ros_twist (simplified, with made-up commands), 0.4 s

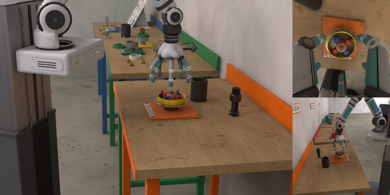R 440 246 147, 0 1 -100, -36 -93 -1, 130, tips 0 -73 147, 69 -22 147, 43 59 147, -43 59 147, -69 -22 147. Base. Camera 788 -1283 595, -27 91 -32, 96 29 1

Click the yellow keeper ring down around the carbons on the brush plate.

twist: {linear: {x: -0.061, y: -0.039, z: 0.058}, angular: {x: 0.00, y: 0.00, z: 0.00}}
gripper: {position: 0.130}
thumb: {thumb_x: 0.000, thumb_y: 0.000, thumb_z: 0.000}
index: {index_x: 0.000, index_y: 0.000, index_z: 0.000}
middle: {middle_x: 0.000, middle_y: 0.000, middle_z: 0.000}
ring: {ring_x: 0.000, ring_y: 0.000, ring_z: 0.000}
little: {little_x: 0.000, little_y: 0.000, little_z: 0.000}
cmd_vel: {linear: {x: 0.000, y: 0.000}, angular: {z: 0.000}}
